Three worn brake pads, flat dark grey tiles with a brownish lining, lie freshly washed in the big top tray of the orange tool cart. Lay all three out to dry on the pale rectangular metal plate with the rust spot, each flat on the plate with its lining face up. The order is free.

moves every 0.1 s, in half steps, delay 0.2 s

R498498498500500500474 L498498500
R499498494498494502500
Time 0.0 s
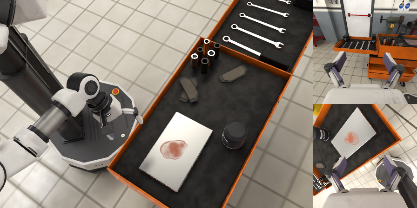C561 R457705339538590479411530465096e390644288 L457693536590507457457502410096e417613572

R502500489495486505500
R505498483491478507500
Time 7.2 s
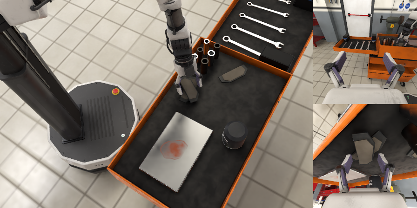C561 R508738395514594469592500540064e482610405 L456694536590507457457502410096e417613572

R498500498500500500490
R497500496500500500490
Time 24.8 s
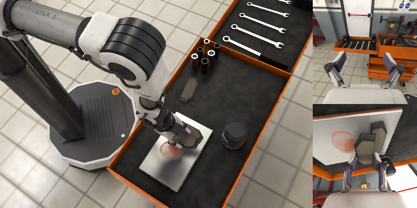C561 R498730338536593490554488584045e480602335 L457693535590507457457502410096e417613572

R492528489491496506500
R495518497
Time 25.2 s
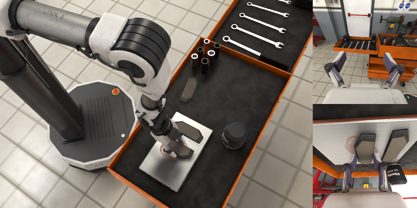C561 R495736334531593481553499585045e482607340 L457693536590507457457502410096e417613572

R498496500
hold
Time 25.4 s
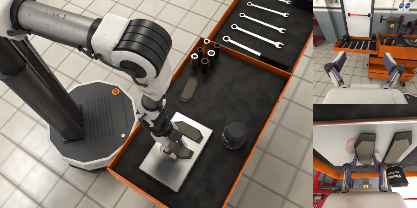C561 R495736334531593481552500585045e482607340 L457693536590507457457502410096e417613572

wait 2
R500498502
R501498504
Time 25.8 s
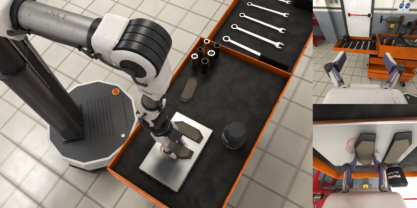C561 R495736334531593481552500585045e482607340 L457693536590507457457502410096e417613572

hold
R498498500
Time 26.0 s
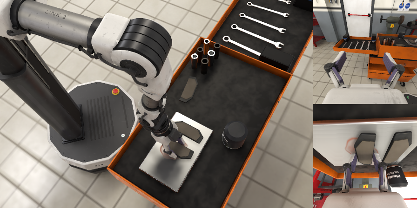C561 R495736334531593481552500585045e482607340 L457693536590507457457502410096e417613572

hold
hold
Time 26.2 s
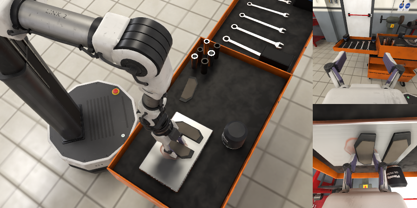C561 R495737334531593481552500585045e482608341 L457693536590507457457502410096e417613572

R498498500500500498524
hold
R498498500500500500500
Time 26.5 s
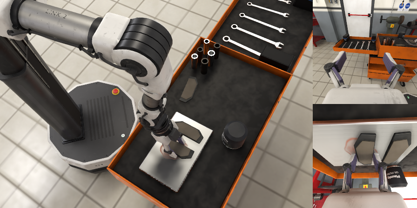C561 R495737334532593481552500585048e482608341 L457693535590507457457502410096e417613572

hold
hold
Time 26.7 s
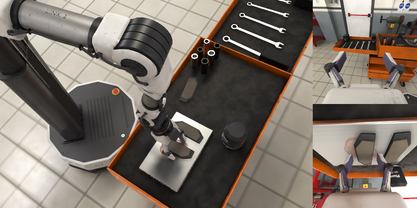C561 R495736335532593481552500585069e482608341 L456693536590507457457502410096e417613572

hold
R499480508500494500500
R501464522500488500500
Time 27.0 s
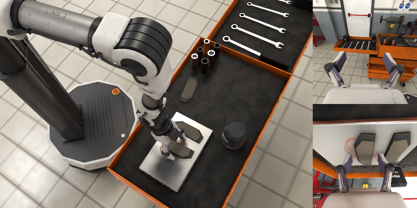C561 R495737334532593481552500585069e482608341 L457693536590507457457502410096e417613572

R506460536500476500500
R509468545500466500500
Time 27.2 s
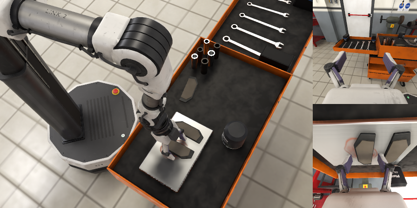C561 R495736335532593481551500586069e482607340 L457693536590507457457502410096e417613572

R511476555500460500500
R511480559500458502500
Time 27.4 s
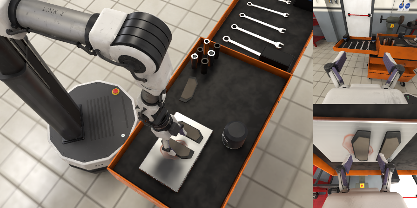C561 R496731339534593484542500591069e482601341 L456693536590507457457502410096e417613572

R511486559500456502500
R513488559502456502500
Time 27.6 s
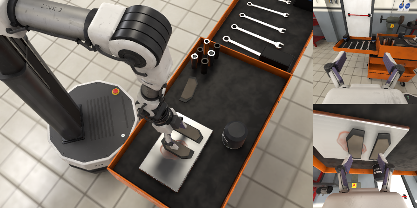C561 R497729345535593489529500596069e483600344 L456693536590507457457502410096e417613572

R511492559502458500500
R511492559500458500500
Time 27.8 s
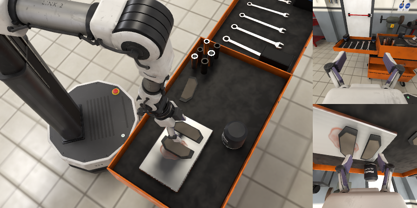C561 R499727351536593494514501599069e484598347 L457694536590507457457502410096e417613572

R511496559500456500500
R511496559500456502500
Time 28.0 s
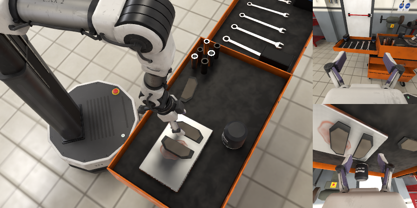C561 R500727355536593498503500600069e485598349 L457693536590507457457502410096e417613572

R511498559502458502500
R509498559502458502500
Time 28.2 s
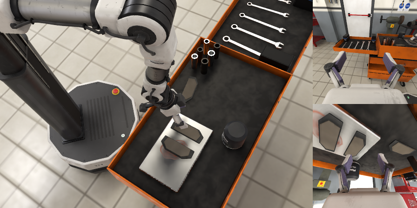C561 R502726363535593504485501599069e486597355 L456693536590507457457502410096e417613572

R511500557502458500500
R511502555500456500500
